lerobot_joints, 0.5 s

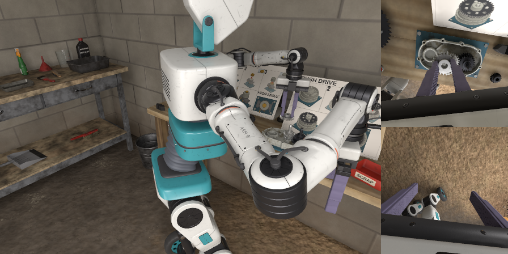R joints 115 98 -101 127 -84 103 -111, 292 -420 992, 0 0 -100, -63 -78 0, 128. L joints 84 20 -76 86 -96 102 117, 488 71 970, -1 0 -100, 79 -62 -1, 29. Torso joints 370. Base. Camera -177 -826 1460, 20 86 -47, 97 -24 -3
{"right_j1.pos": 115.5, "right_j2.pos": 98.0, "right_j3.pos": -101.4, "right_j4.pos": 127.4, "right_j5.pos": -84.1, "right_j6.pos": 103.2, "right_j7.pos": -110.8, "right_grip.pos": 100, "left_j1.pos": 84.2, "left_j2.pos": 19.9, "left_j3.pos": -75.9, "left_j4.pos": 86.3, "left_j5.pos": -96.0, "left_j6.pos": 102.0, "left_j7.pos": 117.0, "left_grip.pos": 23, "t1.pos": 370.5, "forward.pos": 0.0, "left.pos": 0.0, "turn_left.pos": 0.0}

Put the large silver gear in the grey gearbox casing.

{"right_j1.pos": 115.5, "right_j2.pos": 98.1, "right_j3.pos": -101.4, "right_j4.pos": 127.4, "right_j5.pos": -84.1, "right_j6.pos": 103.1, "right_j7.pos": -110.9, "right_grip.pos": 100, "left_j1.pos": 83.6, "left_j2.pos": 14.9, "left_j3.pos": -77.2, "left_j4.pos": 82.3, "left_j5.pos": -97.8, "left_j6.pos": 100.1, "left_j7.pos": 116.9, "left_grip.pos": 0, "t1.pos": 370.5, "forward.pos": -0.1, "left.pos": 0.0, "turn_left.pos": 0.0}
